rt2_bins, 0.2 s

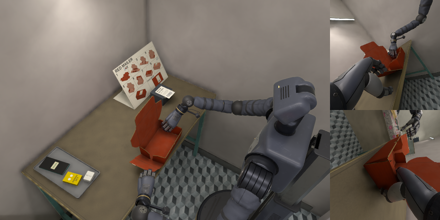R 616 -63 842, 50 9 -86, -17 99 0, 3, tips 18 40 122, 26 58 125, 4 58 123, -12 58 121, -27 58 108. L 473 310 909, 26 -53 -81, -36 72 -59, 49, tips 15 -15 125, 21 -79 125, 4 -79 125, -12 -80 122, -28 -82 109. Base. Camera 135 765 2019, 36 -59 -73, -84 -54 2

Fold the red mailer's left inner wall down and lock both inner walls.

0 128 128 128 128 128 128 255 128 128 128 128 128 128 128 128 128 128 128 128 128 128 128 161 131 109 128 128 114 123 128 128 128 128 128 128 128 128 128 128 128 128 128 128 128 128 128 128
